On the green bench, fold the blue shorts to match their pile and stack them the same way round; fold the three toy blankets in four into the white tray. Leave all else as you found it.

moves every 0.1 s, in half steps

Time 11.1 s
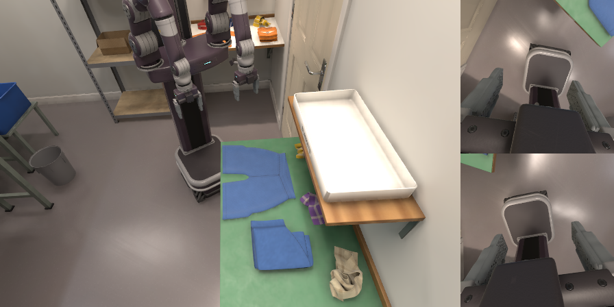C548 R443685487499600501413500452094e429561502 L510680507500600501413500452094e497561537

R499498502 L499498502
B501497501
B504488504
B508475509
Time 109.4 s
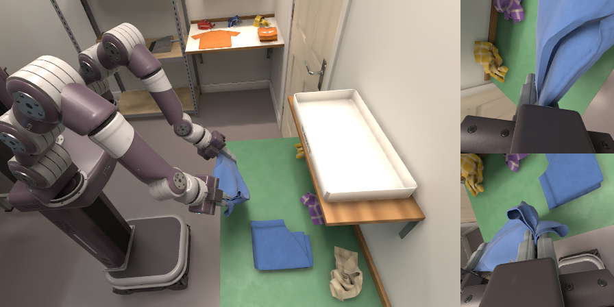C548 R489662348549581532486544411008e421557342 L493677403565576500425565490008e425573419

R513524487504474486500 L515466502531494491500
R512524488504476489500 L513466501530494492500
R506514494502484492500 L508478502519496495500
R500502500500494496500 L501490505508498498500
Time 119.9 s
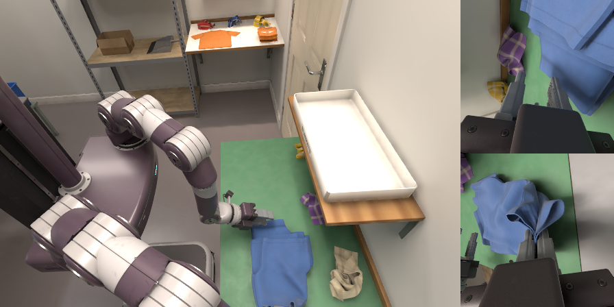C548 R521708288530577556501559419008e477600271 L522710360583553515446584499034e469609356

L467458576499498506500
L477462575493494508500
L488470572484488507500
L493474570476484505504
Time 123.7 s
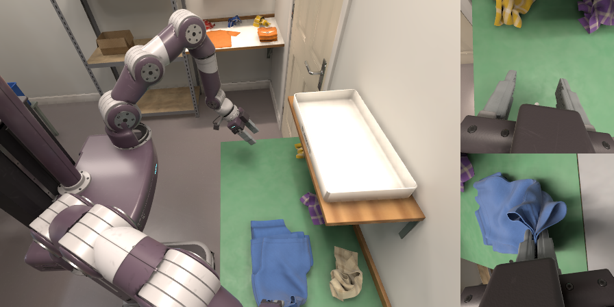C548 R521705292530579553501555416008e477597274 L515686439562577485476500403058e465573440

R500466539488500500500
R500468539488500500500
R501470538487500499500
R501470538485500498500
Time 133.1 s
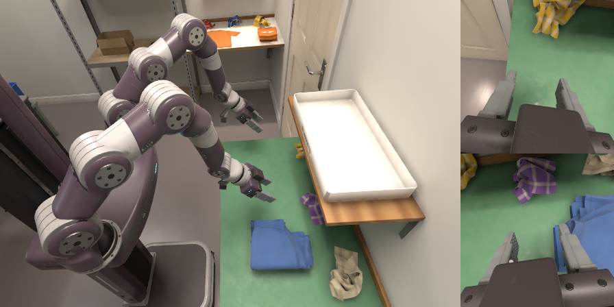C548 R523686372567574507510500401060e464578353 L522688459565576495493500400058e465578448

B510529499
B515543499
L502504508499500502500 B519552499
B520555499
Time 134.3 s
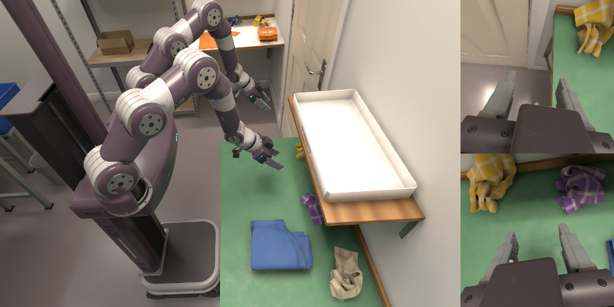C548 R535686406567574506510500400060e476578388 L534688493564577495492500400058e477578482

hold
hold
hold
L496496495
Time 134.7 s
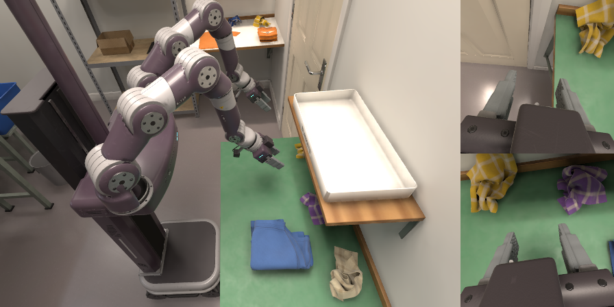C548 R535686407567574506510499400060e476578388 L534688494564577495492500400058e477578482

hold
hold
R515510479500504500497 L503502464
R533520457501508503500 L505504429500498500497
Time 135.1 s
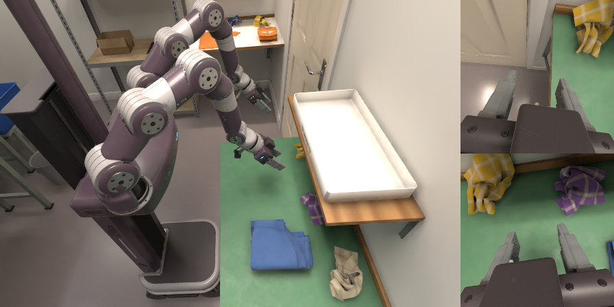C548 R536686406567574505509499400057e477579387 L534688492564577495492500400058e478578481

R541526443501510503500 L508506407500496500500
R540524445501508503497 L508508407
R535526449501508503500 L510510413500498500500
R536526451499510502500 L511510416498498499497
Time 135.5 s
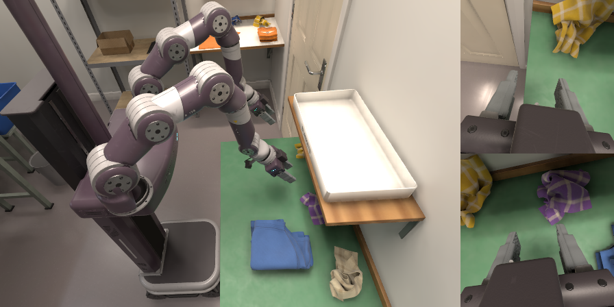C548 R546693394565576501501500400054e484584381 L537691471564577497495500400052e484578469

R535528453499510502500 L512512417498498499500
R535528453502510501495 L515514416
R535530453502510501500 L518514415500498500500
R534532455501510503500 L516514414500496500496
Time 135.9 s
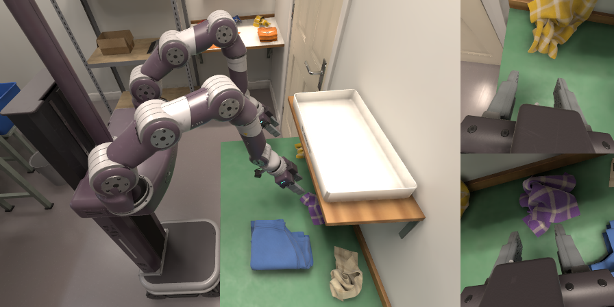C548 R554700384564577496494500400049e490591376 L541694455564577498497500400048e489581455

R533532457499508502500 L516516419
R532532458499508502497 L517518420498496499500
R531532460501508503500 L519518421498496499500
R530534462501508503500 L521520422500496500496
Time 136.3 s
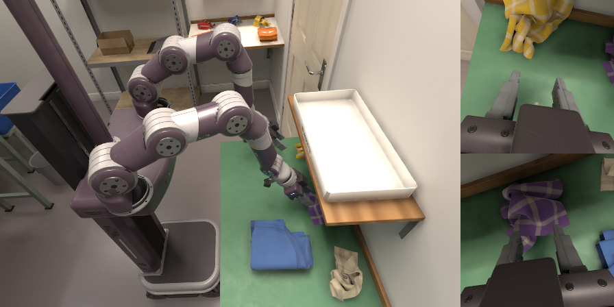C548 R561707376561579493488500401046e495598371 L545698438564577500500500400044e493585440

R529534463502510501500 L525522422500496500500
R528536465502508501496 L527526423498494499500
R527538467499508502500 L528528426
R525536470499508502500 L527526430500496500500
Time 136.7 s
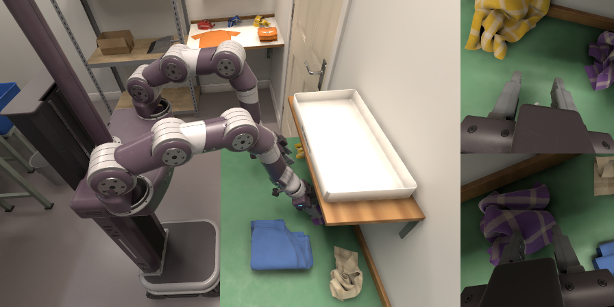C548 R566715369560580490483500401042e498608367 L550704424564577502504500400044e494592426

R515520483 L517516456
R504506493 L503504483500498500497
hold
hold
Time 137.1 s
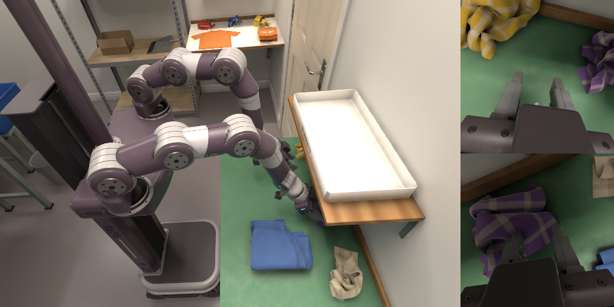C548 R569718367559580488481500402042e499612365 L553706419564577504505500400041e494595422

L499498502
hold
hold
hold
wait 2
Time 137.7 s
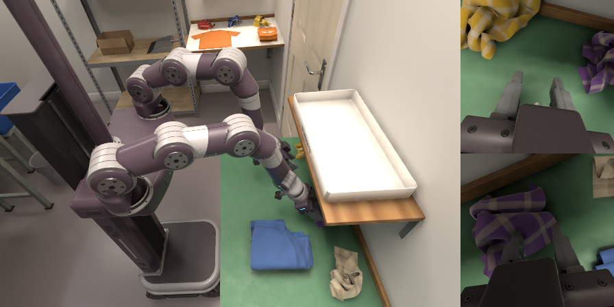C548 R569718367559580488481500402042e499612365 L553706419564577504505500400041e494595422

L498498503
hold
R497496501 L498500503
hold
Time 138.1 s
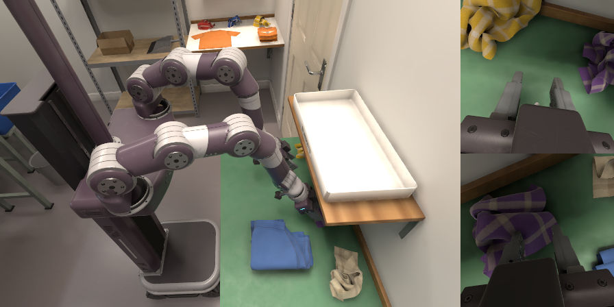C548 R569717367559580488481500402042e499612365 L553706419564577503505500400041e494595422

L499498502
hold
R502504497
R510516492500496500500
R515526490500494500500
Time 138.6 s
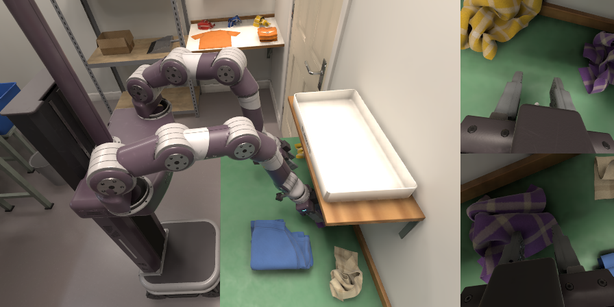C548 R570720366559580489482500402042e500614365 L553706420564577503505500400041e495595422

R512526491500494500500
R506520494
R502512497
R498506499
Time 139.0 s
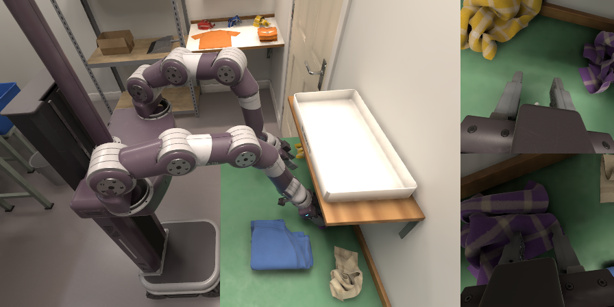C548 R572724365559580491484500401042e500619363 L553706420564577503505500400041e495595422

R497502501
hold
hold
R497502498500500500493
hold
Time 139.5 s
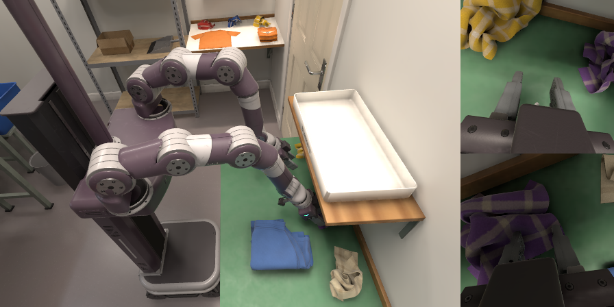C548 R572724366560580491484500401035e500620363 L553706420564577503505500400041e495595422

hold
hold
R496502500499500502494
hold
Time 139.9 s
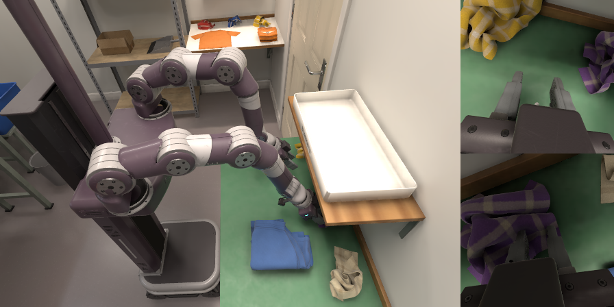C548 R572724366560580491484500401029e500620363 L553706420564577503505500400041e495595422

hold
hold
R496502500500500500494
hold
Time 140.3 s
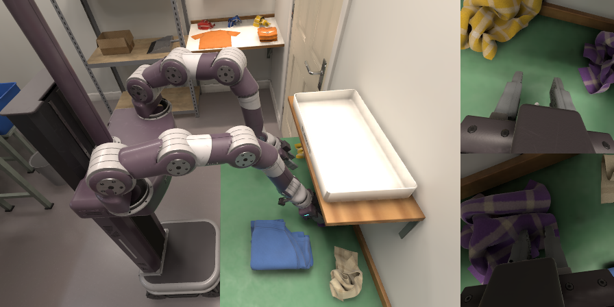C548 R572724366559580491484500401023e500620363 L553706420564577503505500400041e495595422

R495502497
hold
R495502497500500500494
hold
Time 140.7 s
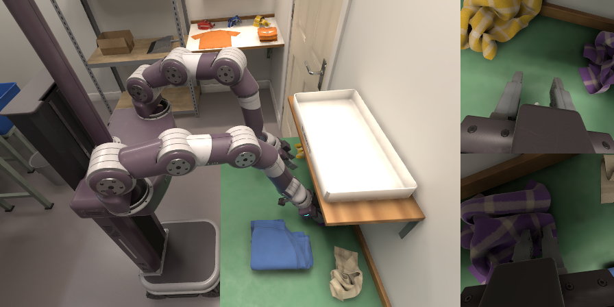C548 R572724366560580491484500401017e500620363 L553706420564577503505500400041e495595422

R496502500
hold
R496502500499500502494
hold
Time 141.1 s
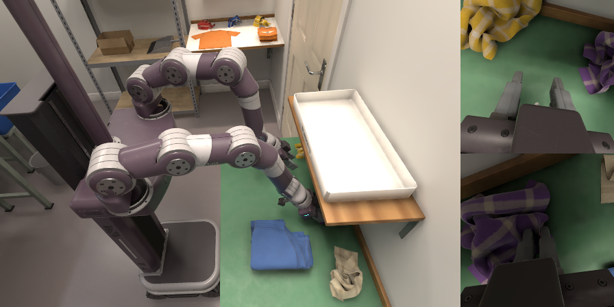C548 R572724366560580491484500401011e500620363 L553706420564577503505500400041e495595422

hold
hold
R497502498500500500496
hold
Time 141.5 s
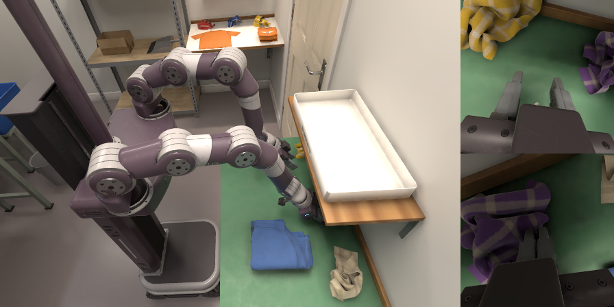C548 R572724366560580491485500401007e500620363 L553706420564577503505500400041e495595422

hold
hold
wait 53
R492476498
R488452497
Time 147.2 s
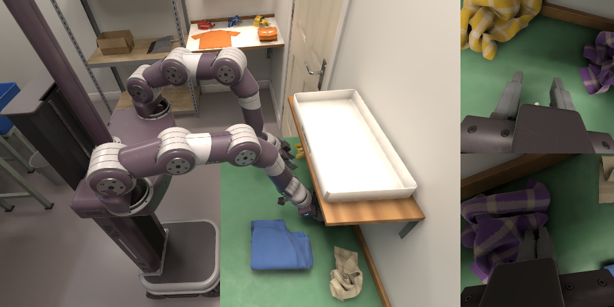C548 R572721365560580491485500401007e500618363 L553706420564577503505500400041e495595422

R487434499
R483436501499502497500
R480436502
R477438503499500497500
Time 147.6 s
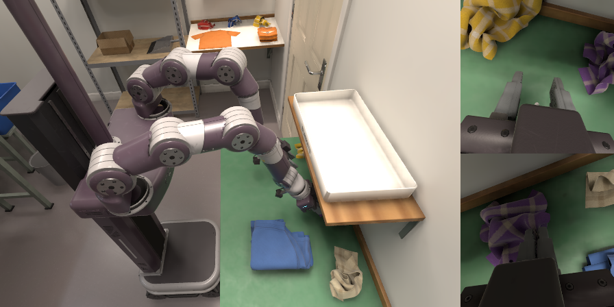C548 R569708366561579490484500401007e499605364 L553706420564577503505500400041e495595422

R474438505499500497500
R472444504499500497500
R480462502
hold
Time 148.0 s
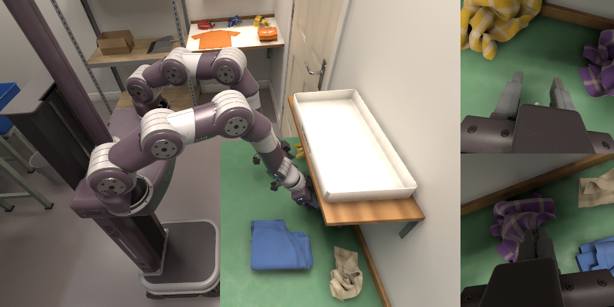C548 R564699366562578490484500401007e495594364 L553706420564577503505500400041e495595422

hold
hold
hold
hold
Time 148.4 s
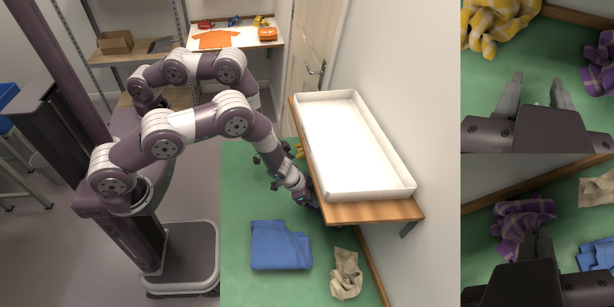C548 R565699366562578490484500401007e495593364 L553706420564577503505500400041e495595422

R490498497 L503504483500514500500
R485500494 L509512468500528500500
R482502492 L512514460500534500500
R480504490 L512514460502534501500
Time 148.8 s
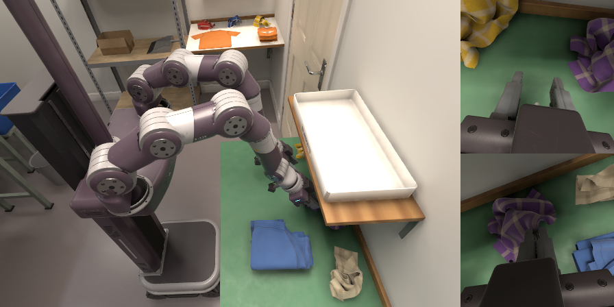C548 R562700365562578490484500401007e495593364 L555708414563577494490500401041e495598423

R480502490 L513514459502534501500
R480502490 L513514459500534500500
R480502490 L510514459499534502500
R482502492 L510514459499534502497
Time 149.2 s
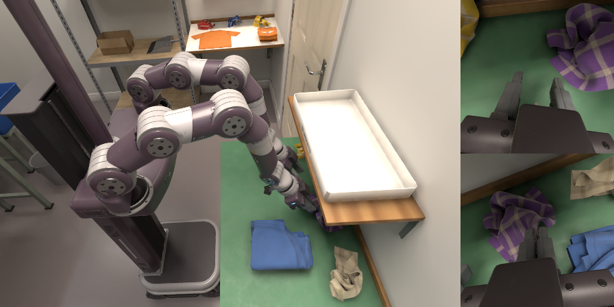C548 R559701363562578490484500401007e494592363 L558712406559578479467501406041e497602424

R483502490 L512514460500534500500
R483502490 L509514461500532500500
R480502490 L509514461500532500500
R480502490 L509514461502534501500
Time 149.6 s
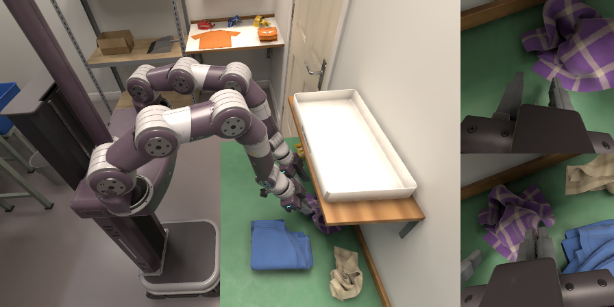C548 R555701361562578490484500401007e494591362 L561715396551578465443501418038e498608424

R481502489 L509512461502534501500
R483502490 L509512466499532502500
L503508479499520502500
R496500500
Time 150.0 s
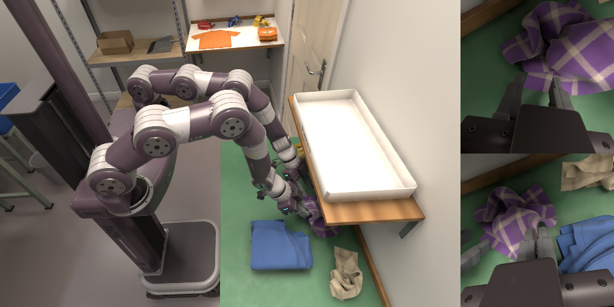C548 R552702360562578490484500401007e494591361 L562718391543579456429500429038e499614424

R497498501
hold
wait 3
L497498498
hold
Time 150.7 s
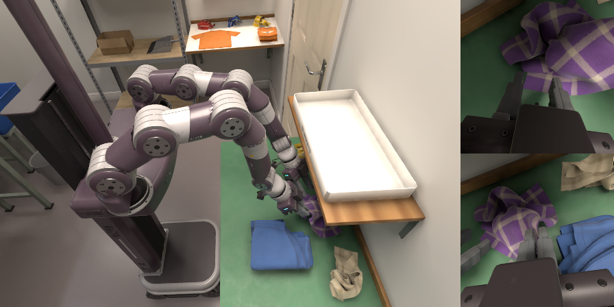C548 R552702360562578490484500401007e494591361 L562718390543579456429500429038e499614424

hold
hold
L493510489
L490522478
L493526477
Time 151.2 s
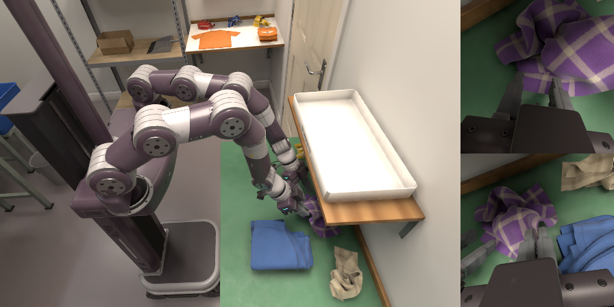C548 R552702360562578490484500401007e494591361 L561720388543579456429500429038e499616422

L499520486
L500516496
R497498501 L500510500
hold
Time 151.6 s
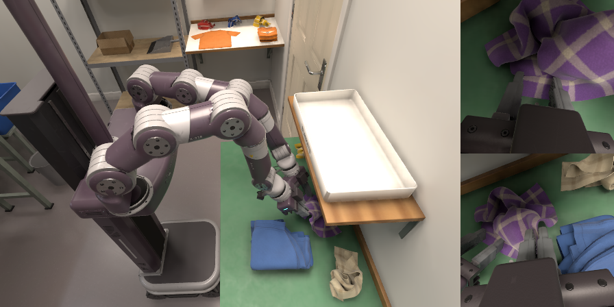C548 R552702360562578490484500401007e494591361 L562724386543579456429500429038e499621421

L497500501
hold
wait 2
L496502500500500500492
hold
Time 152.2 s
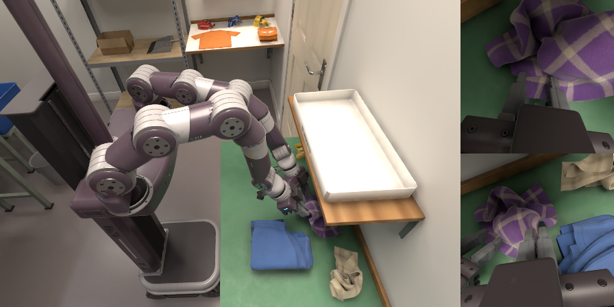C548 R552702360562578490484500401007e494591361 L562724386543579456429500429031e499621421

hold
hold
L496502502500500500492
hold
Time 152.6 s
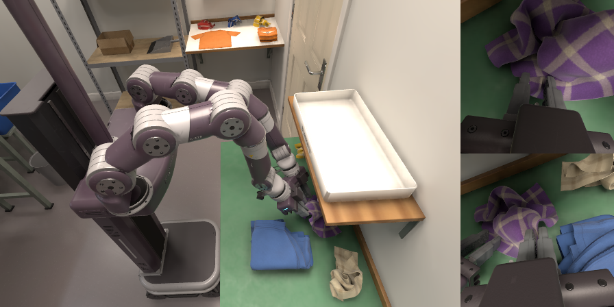C548 R552702360562578490484500401007e494591361 L562724386543579456429500430023e499621421

hold
L496502500500500500492
hold
hold
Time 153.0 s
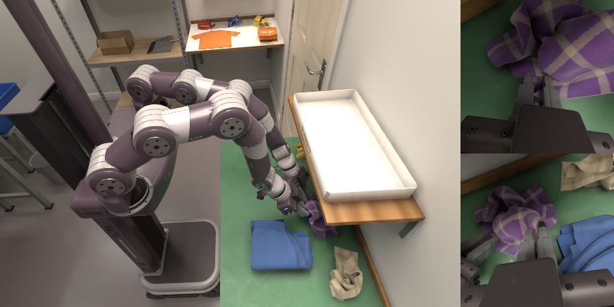C548 R552702360562578490484500401007e494591361 L562724386544578456429500430015e499621421

hold
L497502501502500501494
hold
hold
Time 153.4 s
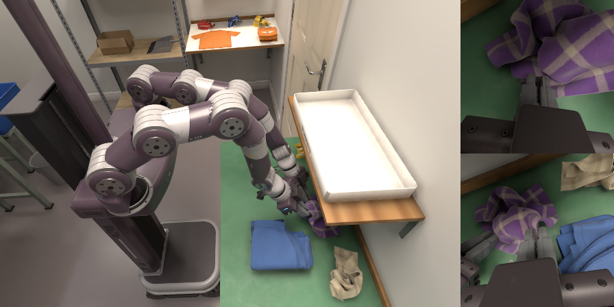C548 R552702360562578490484500401007e494591361 L562724386543579456429500430008e499621421

hold
L496502502500500500495
hold
hold
hold
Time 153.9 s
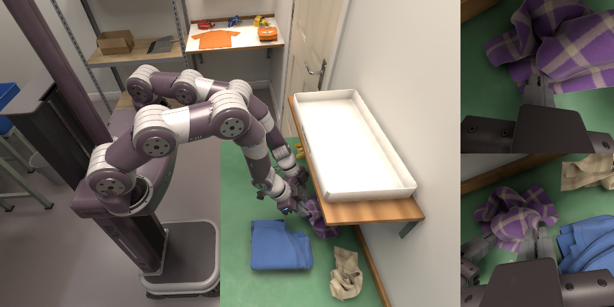C548 R552702360562578490484500401007e494591361 L562724386543579456429500430002e499621421

R486492501 L485476514500490500500
R475486504501498498500 L474450529500480500500
R465482507 L467432536500476500500
R464480509500498500500 L462436540500476500500
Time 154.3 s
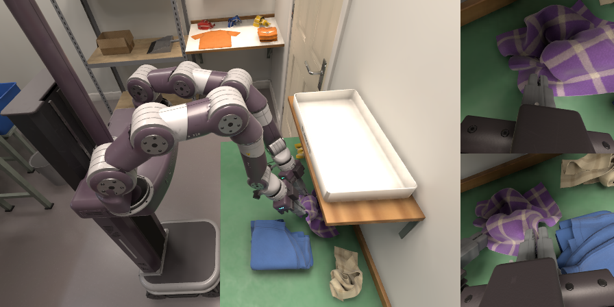C548 R548700360562578491485500401007e492588361 L558717391548579461437500422002e498609421

R470478512 L464440541500476500500
R471478518500498500500 L465444544502478501500
R471478525 L465448547502478501500
R472474532499498502500 L463448550500478500500
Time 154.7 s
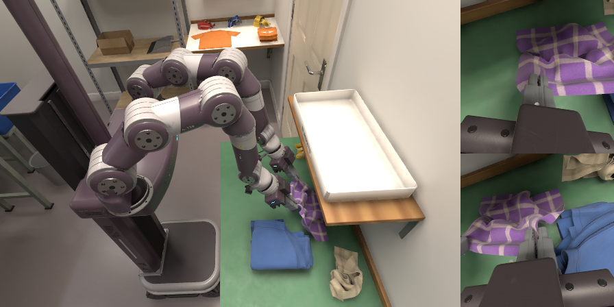C548 R542696364563578492486500401007e489583364 L551705400554579470451500413002e495595423

R471472541499498502500 L461450554500480500500
R471470545 L462452556500480500500
R471470545501498503500 L462454556500480500500
R471468545 L461452554500478500500
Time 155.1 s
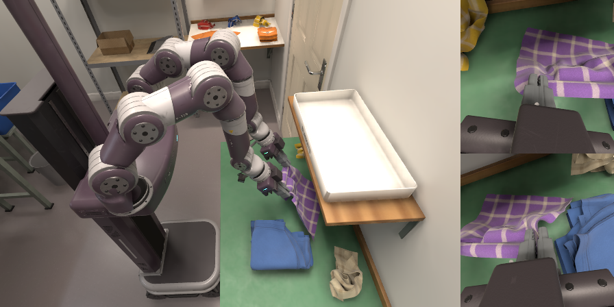C548 R537691372562578492487500401007e484577371 L544697409557579476462499408002e490583428

R469466544499498502500 L460450551502478501500
R468464542500498500500 L458450547502480501500
R467464536500496500500 L457448544502482501500
R467462532501498503500 L457448542502486501500
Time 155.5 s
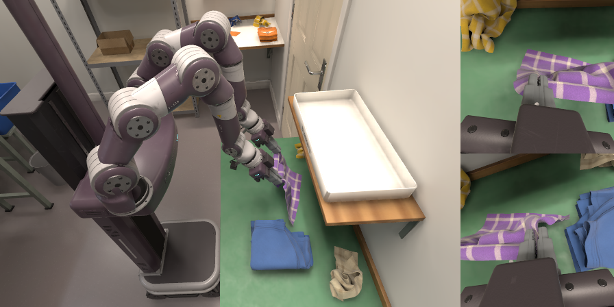C548 R530683382562579494490500401007e477571376 L534685421560579485476499403002e484572431

R466458531500498504500 L456446539502490501500
R464456530 L455446536502490501500
R463452527499498502500 L455444536501490503500
R461452526501498503500 L454442535501490503500
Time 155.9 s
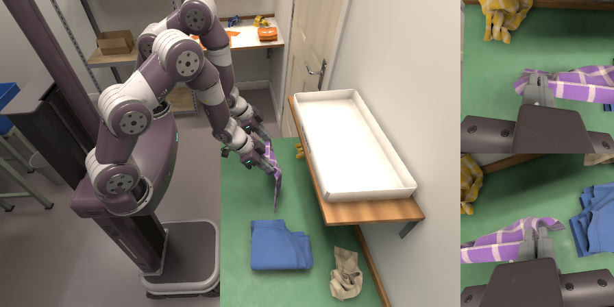C548 R523674388560580495491500400007e468562378 L525675428559580489483499401002e475561436

R461448523500496504500 L455442534501490503500
R459446522 L453442532502490504500
R457444521498498503500 L454440531503492502500
R458442519499498502500 L452438530503492502500
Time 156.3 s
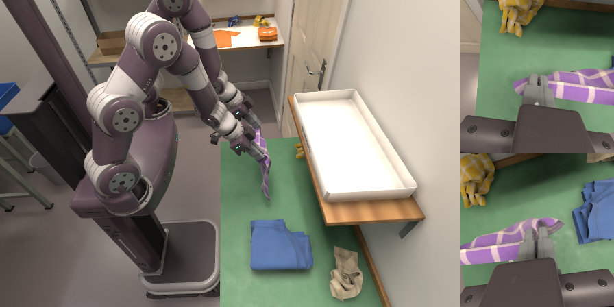C548 R516664393559581496493500400007e458553377 L517664433558581492488499401002e461550439

R458440517500498504500 L451438527503490502500e405456511
R460444513 L453442524501490503500e400466508
R473464507 L469462517e431480506
R488486500497500501500 Le473492503
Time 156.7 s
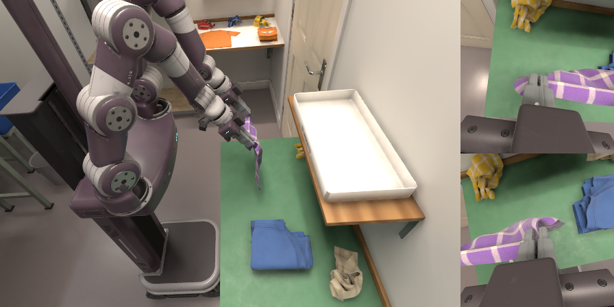C548 R508652398558582498494501400008e448546373 L508653438558582495494499400002e444543441

R500500496
hold
L501498503503498499500
L498496503
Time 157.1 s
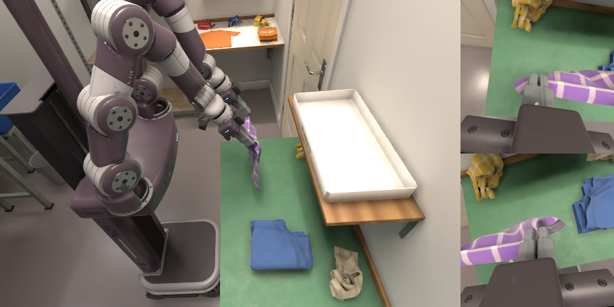C548 R508652398557582497495501400008e448546373 L507653438557582496494499400002e443543441

hold
hold
hold
hold
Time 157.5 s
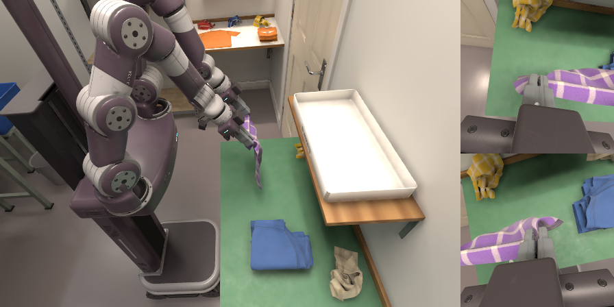C548 R508652398557582497495501400008e448546373 L507652438557582496494499400002e443543441

hold
hold
hold
hold
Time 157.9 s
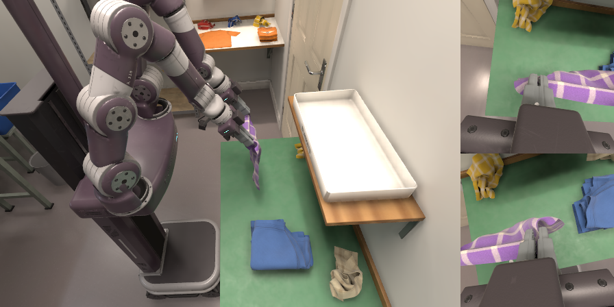C548 R508652398557582497495501400008e448546373 L507652438557582496494499400002e443543441

hold
hold
hold
hold
